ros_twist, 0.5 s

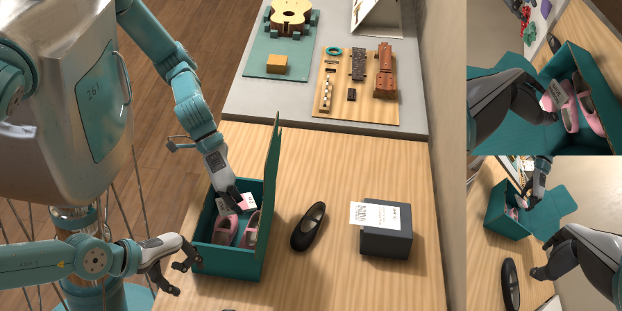R 360 -268 952, 46 6 -88, 52 79 32, 32, tips 15 14 124, 15 79 126, 6 43 74. L 403 4 904, 38 19 -91, -43 90 1, 32, tips 15 -14 124, 15 -80 125, 6 -43 66. Base. Camera 580 -946 1801, -15 77 -62, 98 19 0

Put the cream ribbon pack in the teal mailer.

right_twist: {linear: {x: 0.000, y: 0.000, z: 0.000}, angular: {x: 0.00, y: 0.00, z: 0.00}}
right_gripper: {position: 0.032}
right_thumb: {thumb_x: 0.000, thumb_y: 0.000, thumb_z: 0.000}
right_index: {index_x: 0.000, index_y: 0.000, index_z: 0.000}
right_middle: {middle_x: 0.000, middle_y: 0.000, middle_z: 0.000}
left_twist: {linear: {x: 0.000, y: -0.003, z: -0.013}, angular: {x: 0.00, y: 0.00, z: 0.00}}
left_gripper: {position: 0.017}
left_thumb: {thumb_x: 0.000, thumb_y: 0.000, thumb_z: 0.000}
left_index: {index_x: 0.000, index_y: 0.000, index_z: 0.000}
left_middle: {middle_x: 0.000, middle_y: 0.000, middle_z: 0.000}
cmd_vel: {linear: {x: 0.000, y: 0.000}, angular: {z: 0.000}}
